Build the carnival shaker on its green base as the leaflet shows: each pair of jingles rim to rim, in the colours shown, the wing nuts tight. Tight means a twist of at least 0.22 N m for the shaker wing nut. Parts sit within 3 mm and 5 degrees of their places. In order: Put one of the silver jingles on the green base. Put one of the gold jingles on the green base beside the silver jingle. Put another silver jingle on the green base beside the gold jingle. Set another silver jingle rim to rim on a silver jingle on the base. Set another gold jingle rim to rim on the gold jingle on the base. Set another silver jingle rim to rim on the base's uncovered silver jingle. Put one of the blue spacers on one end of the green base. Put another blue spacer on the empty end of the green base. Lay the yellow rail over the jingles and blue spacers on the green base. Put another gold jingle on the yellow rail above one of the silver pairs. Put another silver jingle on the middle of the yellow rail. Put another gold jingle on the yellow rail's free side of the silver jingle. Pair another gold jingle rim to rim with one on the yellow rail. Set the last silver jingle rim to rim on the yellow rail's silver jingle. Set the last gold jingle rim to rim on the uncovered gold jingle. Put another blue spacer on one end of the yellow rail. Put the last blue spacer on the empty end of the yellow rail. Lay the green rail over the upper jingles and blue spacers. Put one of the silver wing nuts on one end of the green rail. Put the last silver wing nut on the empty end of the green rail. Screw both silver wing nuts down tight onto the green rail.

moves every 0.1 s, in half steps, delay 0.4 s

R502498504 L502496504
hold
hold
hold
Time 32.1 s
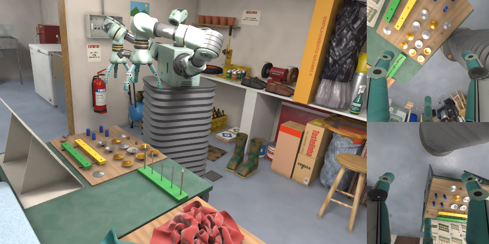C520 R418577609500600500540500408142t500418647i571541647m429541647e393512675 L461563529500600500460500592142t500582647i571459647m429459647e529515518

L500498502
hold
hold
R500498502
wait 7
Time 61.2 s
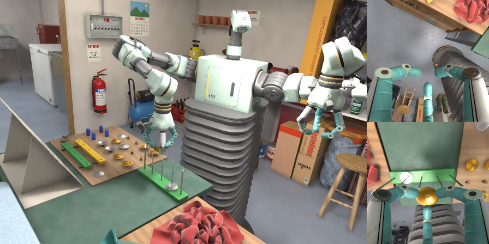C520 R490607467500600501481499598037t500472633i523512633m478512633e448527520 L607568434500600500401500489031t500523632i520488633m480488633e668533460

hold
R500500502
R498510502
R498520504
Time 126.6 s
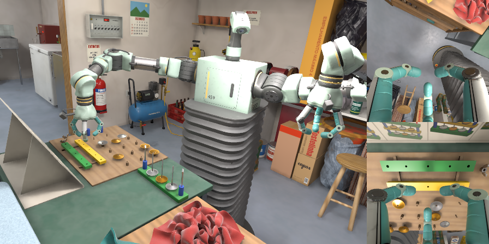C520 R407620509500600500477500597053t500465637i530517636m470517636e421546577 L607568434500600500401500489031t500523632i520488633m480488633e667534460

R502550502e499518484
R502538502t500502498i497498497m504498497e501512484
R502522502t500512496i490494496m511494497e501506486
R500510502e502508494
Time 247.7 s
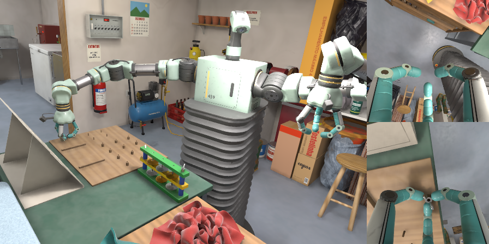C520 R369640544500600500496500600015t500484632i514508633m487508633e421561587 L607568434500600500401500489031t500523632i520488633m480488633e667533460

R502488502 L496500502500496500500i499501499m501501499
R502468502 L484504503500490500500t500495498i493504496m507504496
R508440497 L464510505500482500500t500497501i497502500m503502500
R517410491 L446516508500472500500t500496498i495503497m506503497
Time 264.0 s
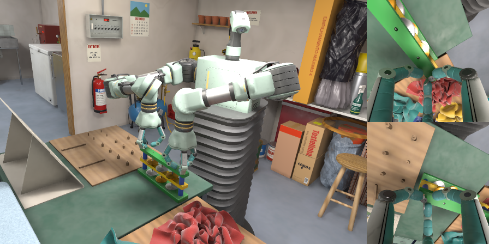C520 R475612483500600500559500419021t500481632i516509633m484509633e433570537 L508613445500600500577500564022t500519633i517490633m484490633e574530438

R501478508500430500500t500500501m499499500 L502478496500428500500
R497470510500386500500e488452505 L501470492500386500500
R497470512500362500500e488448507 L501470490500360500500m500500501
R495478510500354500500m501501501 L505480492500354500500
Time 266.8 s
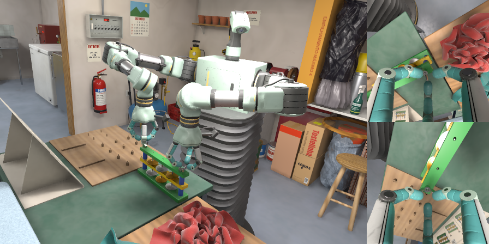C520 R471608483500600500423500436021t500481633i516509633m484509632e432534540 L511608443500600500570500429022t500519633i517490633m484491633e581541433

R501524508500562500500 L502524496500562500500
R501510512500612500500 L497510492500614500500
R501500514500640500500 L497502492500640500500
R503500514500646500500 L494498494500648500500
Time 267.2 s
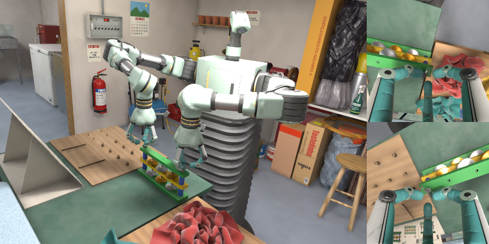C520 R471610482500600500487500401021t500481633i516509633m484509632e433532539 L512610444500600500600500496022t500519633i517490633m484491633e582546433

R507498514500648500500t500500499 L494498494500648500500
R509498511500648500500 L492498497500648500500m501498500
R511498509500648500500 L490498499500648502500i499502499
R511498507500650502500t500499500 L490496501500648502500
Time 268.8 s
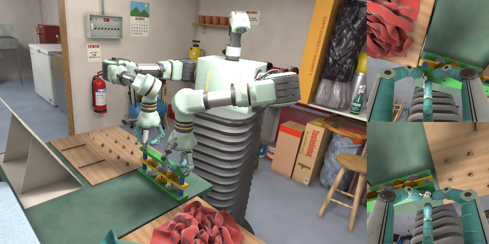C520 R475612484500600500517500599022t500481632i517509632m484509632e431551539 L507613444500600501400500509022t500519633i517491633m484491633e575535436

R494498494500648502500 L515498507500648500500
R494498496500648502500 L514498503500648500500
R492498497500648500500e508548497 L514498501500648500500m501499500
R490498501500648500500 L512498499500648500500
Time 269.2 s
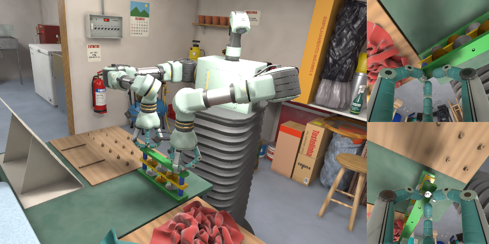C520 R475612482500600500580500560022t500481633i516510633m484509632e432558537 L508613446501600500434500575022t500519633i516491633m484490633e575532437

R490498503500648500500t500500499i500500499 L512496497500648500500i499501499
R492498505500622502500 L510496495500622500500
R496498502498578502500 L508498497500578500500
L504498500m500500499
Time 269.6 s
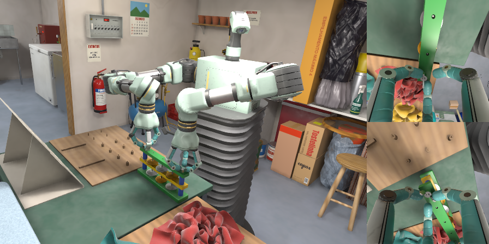C520 R474612481500600500598500479021t500481633i516510633m484509632e433564537 L510613446500600500514500599021t500519633i516491633m484490633e576530437

hold
Li499502499
hold
R502496502500492500500t500500501i498499500 L502496502500492500500m500500501
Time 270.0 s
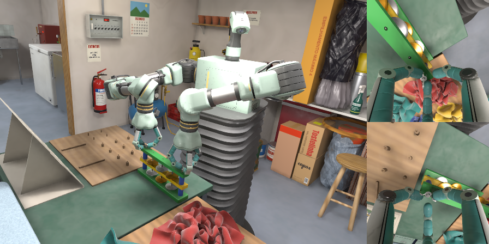C520 R472613481500600500557500418022t500481632i517510632m484509632e434571537 L512613445500600500578500563022t500519633i516490633m484490633e577528437

R506484502500452500500e496468496 L498484504500452500500
R508474499500406500500e494444494 L494474506500406500500
R512468501500368500500e494436494 L492468507500370500500
R512474503502356500500i500501500e496440494 L492474507500356500500i500499500
R512484505502352500500i501501500 L492482503500354500500
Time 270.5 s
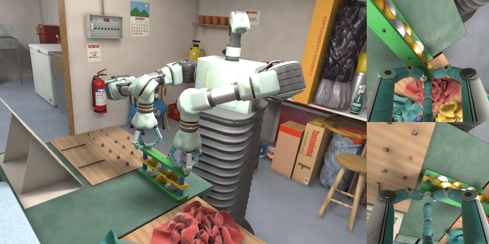C520 R472613481500600500556500417022t500481632i517509632m484509632e434571537 L512613445500600500578500562022t500519633i516491633m484490632e577528437

R509492507500352500500t500500499 L494492500500352500500i501499501
R507494508500352498500i501500500 L494496496500352500500
R505496510500352498500 L496498496498352500500
R503496508500352500500 L498498496498352500500
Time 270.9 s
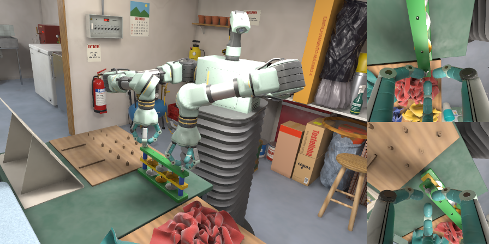C520 R473609481500600500594500466021t500481633i515509632m484509632e432562537 L510609446500600500527500596021t500519633i515492632m484490633e576527438

R501496508500352500500 L500498498500352500500
R500496506500350500500 L502496498500352500500
R500498506500350500500 L502496498500352500500
R500498504500350500500 L502498498498352500500
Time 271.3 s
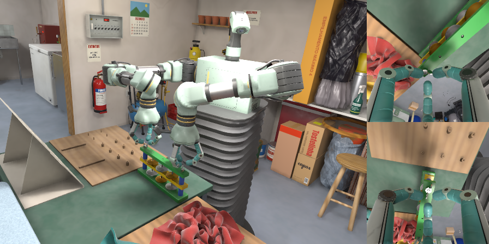C520 R474608482500600500587500549021t500481632i516509632m484509632e432554537 L509608446500600500445500584022t500519633i516491633m484490633e576529438

R500498504500352500500 L502498500498352500500
R502496502500352500500 L502498500500352500500
R502496504500352500500 L502498500500352500500
R502496504500352498500 L500498500500352500500
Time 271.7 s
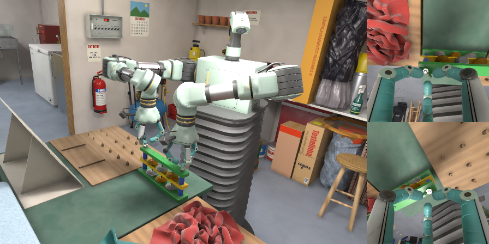C520 R474608483500600500519500598021t500481632i516509632m484509632e431547538 L509608445500600501401500513022t500519633i516491633m484490633e576531437

R502498504500352498500 L500498500500352500500
R502498506500352500500 L498498500500352500500
R504498506500350500500 L498498498500350500500
R502496506500350500500 L498498498500350500500
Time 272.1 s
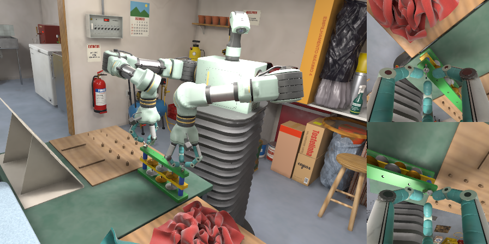C520 R474608483500600500438500578021t500481632i516509632m484509632e432542538 L509608445500600500425500434022t500519633i516491633m484490633e577533436

R503496508500352500500 L500498496500352500500
R501496508500352500500 L500496494500352500500
R499498510500352500500 L502498494500352500500e496514498
R495498508500350500500 L506498494500352500500
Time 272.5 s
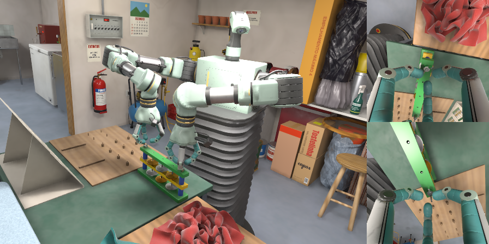C520 R474608484500600500401500515021t500481632i516509632m484509632e432537539 L508608444500600500491500400022t500519633i516491633m484490633e577536435

R493502509500358500500 L508500493500360500500
R494514504500398500500 L508514495500400500500
R498528502500454500500 L504530500500454500500
R504528500500530500500 L500530504500530500500
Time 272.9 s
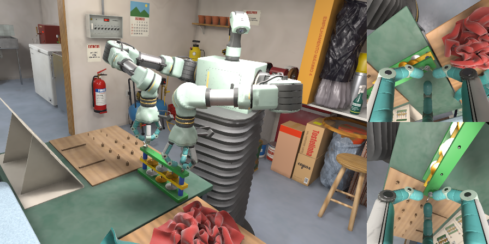C520 R474608485500600500432500427021t500481632i516509632m484509632e433533539 L508608443500600500577500436022t500519633i516491633m484490633e577540435

R510518499500592500500e497538488 L496518506500590500500
R512506497500630500500 L495504510500630500500
R512500497500644500500 L495498512500644500500
R510498493500648500500 L499498514500648500500
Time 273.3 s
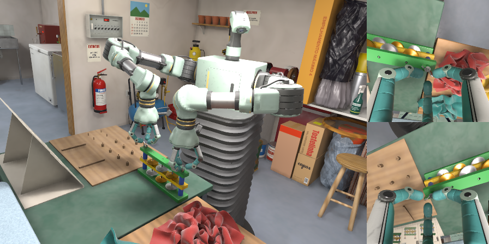C520 R473610485500600500490500401021t500481632i516509632m484509632e433531540 L508610442500600500600500494022t500519633i516491633m484490633e578543434

R507498491500650500500 L501498514500648500500
R505498492500650500500m500499500 L505498514500648500500i501501500
R503498490500650500500i499502500 L507498514500648500500t500499500
R501498490500650500500 L509498511500648502500t500499499i502501500
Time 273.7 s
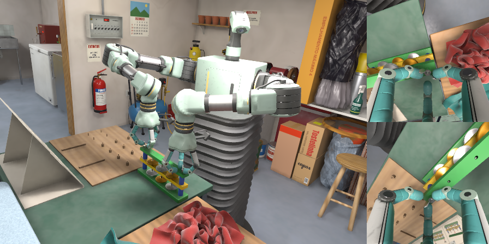C520 R474613485500600500435500424022t500481632i517508632m484510632e432537539 L507613443500600500579500439022t500519633i515490633m484490633e577541435

R497498490500650500500i499503500 L511498509500648502500
R495498492500648502500i499503501 L513496507500648502500
R494498494500648502500m500498500 L512496505500648500500t500499499
R492498497500648502500 L512496503500648500500
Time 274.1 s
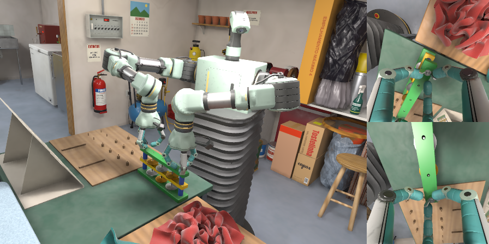C520 R475613483500600500400500500022t500481632i517508632m484510633e432541537 L508613445500600500505500400022t500519633i515490633m484490633e576538435

R492498499500650500500 L514498501500648500500t500498500i502501501
R490498501500650500500m501499500 L512498499500648500500t500498500
R490498503500650500500 L512498495500648500500
R490498505500648502500 L512498493500648500500i502502500
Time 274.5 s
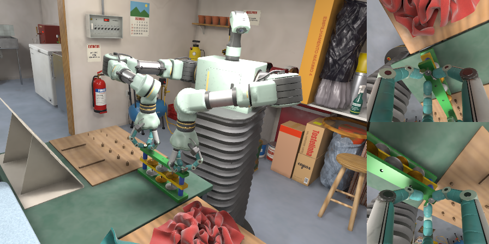C520 R474613481500600500435500576022t500481632i516509633m483510633e432546537 L509613446500600500428500431022t500519633i516490632m484490633e577535436

R492500507500648502500m501499499e498542504 L509498491500650502500
R493500509500648502500e497546508 L507498491500650502500
R495498510500648500500e499550508 L503498490500648500500
R497498510500650500500m501499499e500546506 L501498490500648500500
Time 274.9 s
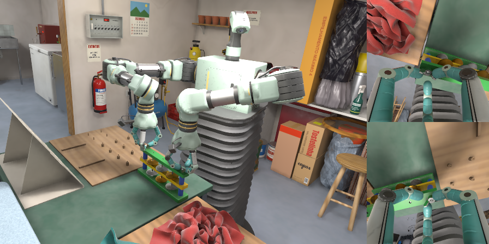C520 R473613481501600500516500599022t500481632i516510633m483509633e431551538 L511613446500600500400500509021t500518633i516490633m484490633e577532436

R499498512500650500500i500501500 L499498490500648500500t500500499
R501498512500650502500 L497498492500648500500
R505498514500648502500 L495498492500648500500i500500501
R507498512500648502500 L492496495500648500500
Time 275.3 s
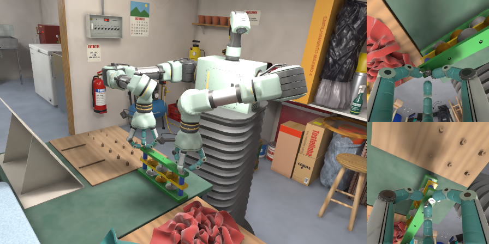C520 R471613482500600500579500561022t500481632i516510633m484509633e431559539 L512613445500600500434500575022t500518633i517491633m484490633e578530436

R509498511500640500500 L492498497500642500500
R507498508500602500500 L494498498500602500500i500501500
Ri499500500 L498498500500556500500
Rm501498500 Lt500499500
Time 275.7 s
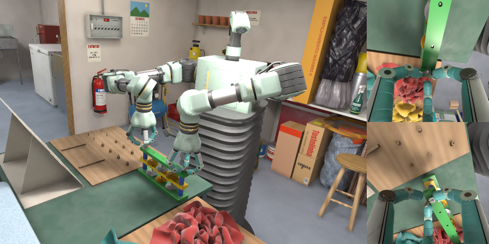C520 R471613484500600500598500479022t500481632i516510633m484510633e431565540 L512613443500600500513500599022t500519632i517491633m484490633e577529437

hold
Li501501499
Ri499500499
R500490500500476500500m500498499 L504490502500474500500
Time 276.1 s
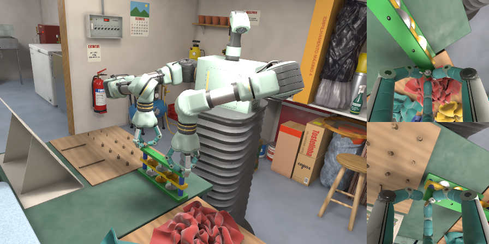C520 R472613485500600500559500419022t500481632i517510633m484510632e432571540 L510613442500600500576500565022t500519632i516490633m484490633e576528438

R498478498500432500500e492456499 L506478504500430500500i500502500
R496470494500390500500 L510470505500390500500
R497470492500366500500m500501500 L511470507500366500500i499500500
R499478492500360500500 L511478509500360500500t500501500
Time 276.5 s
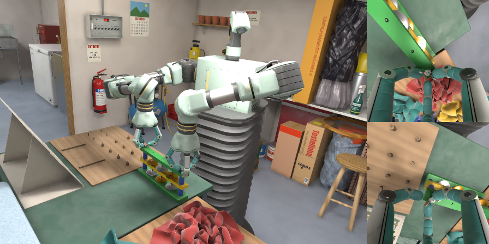C520 R472613485500600500556500417021t500481632i516509633m484509633e432571540 L510613442500600500579500561022t500519633i516490633m484490633e576528438

R503488490500358500500i501500500 L507488512498358500500
R505494492500358500500 L503494514500358500500
R509496491500358500500 L497498514500356500500
R512496495500358500500 L495498512500356500500
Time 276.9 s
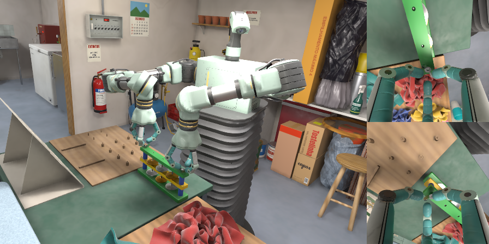C520 R471609484500600500589500454021t500481632i516510632m484508632e431563540 L511610442500600500539500592021t500518632i517492632m484490633e577527438

R514498497500356500500 L493498511500356500500e486508501
R514498501500356500500 L492496507500358500500
R514498505500356498500 L490496505500358500500
R511496509500358498500 L490498501500358500500
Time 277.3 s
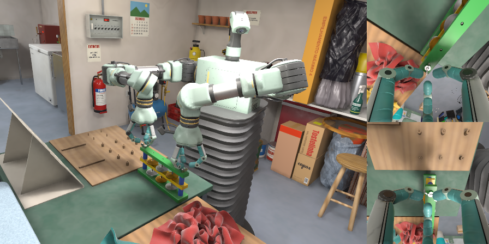C520 R471608483500600500597500524021t500481632i516509632m484509632e431555539 L511608444500600500469500595022t500519632i516491632m484490633e578527437

R507496512500358500500 L492498497500356500500
R503498514500358500500 L496498494500356500500
R501498514500358500500 L497498492498356500500
R499496512500358500500 L501498490498358500500
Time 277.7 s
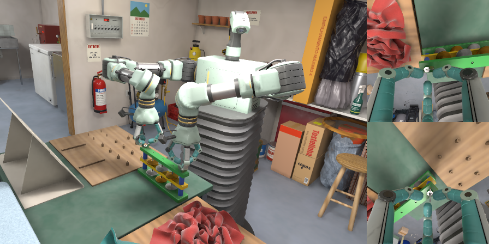C520 R473608482500600500538500593021t500481632i517510632m484509632e431549538 L510608445500600501405500531022t500519632i516491632m484490633e577528437

R495496510500358500500 L505498490500358500500
R493496509500356500500 L507498491500358500500
R490498507500356500500 L512498493500356500500
R490498503500358500500 L512498495500356500500
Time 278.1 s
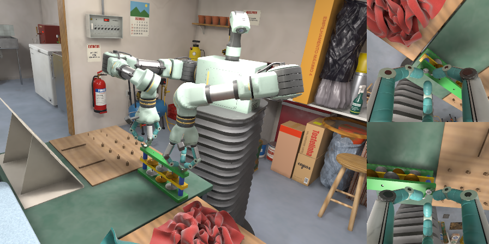C520 R474608483500600500467500594021t500481632i517510632m484509632e431543539 L508608444500600501408500460022t500519632i516491632m484490633e576530437

R490498499500358500500 L514498499500356500500
R494506496500382500500 L512506501500382500500
R498522498500426500500 L508524503500426500500e498520496
R502530502500492500500 L502530502500490500500
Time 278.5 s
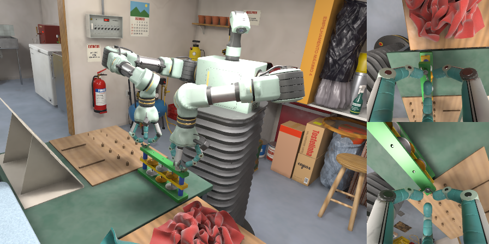C520 R473608485500600500404500530021t500481632i517510632m484509632e431538541 L509608442500600500477500403022t500519632i516491632m484490633e578533436

R504524504500560500500 L498524500500554500500
R506512506500610500500 L494510500500598500500
R511502507500636500500e496538496 L492502501500622500500
R513498507500642500500 L490498503500628500500
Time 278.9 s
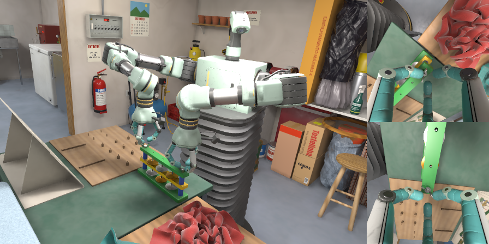C520 R471609485500600500408500461021t500481632i517510632m484509632e432535541 L511610442500600500546500411022t500519632i516491632m484490633e579535435

R514498503500644500500t500500501 L492498505500628500500
R514498501500644500500 L492498507500628500500
R512498497500644502500i499500501 L494498506500628500500
R512498497500644502500 L495498508500630500500m500499499
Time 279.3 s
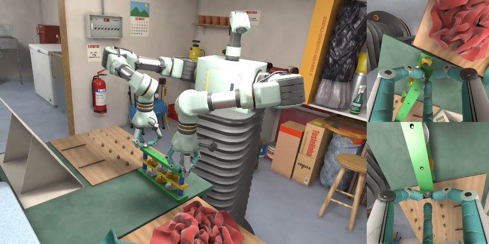C520 R472613485500600500400500507021t500481632i517509632m484509632e431540541 L510613442500600500506500400022t500519632i516491633m484491633e578536435

R510498493500644500500i498500500 L497498510500630502500m500498499
R510498493500644500500 L497498510500630502500
R507500491500644500500t500499500 L501498512500628500500
R505498492500644500500 L501498512500628500500
